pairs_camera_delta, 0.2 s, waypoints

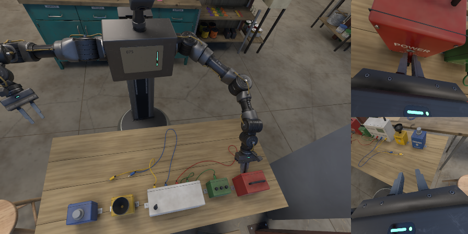R -604 7 752, 46 83 31, -71 55 -43, 30. L 398 314 1006, 2 94 34, -98 9 -19, 12. Camera 1020, 12 -52 -85

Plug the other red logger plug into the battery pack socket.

R: position x=+1 y=+2 z=+0 rotation rx=+0.1 ry=+0.0 rz=+0.1 | L: position x=+2 y=+9 z=-5 rotation rx=-0.6 ry=+0.0 rz=-0.3 grip=-12
